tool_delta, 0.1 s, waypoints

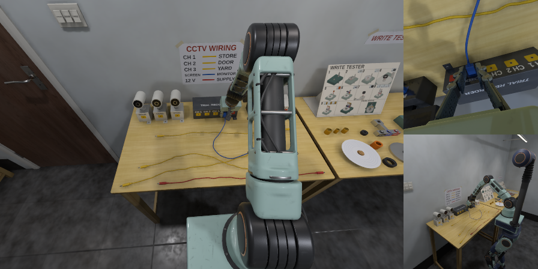R 137 680 690, -3 90 43, -100 -1 -6, 27. Base. Camera 738, 0 79 62, 100 0 0

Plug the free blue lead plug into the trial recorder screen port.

R500500500501500500506 B500500500
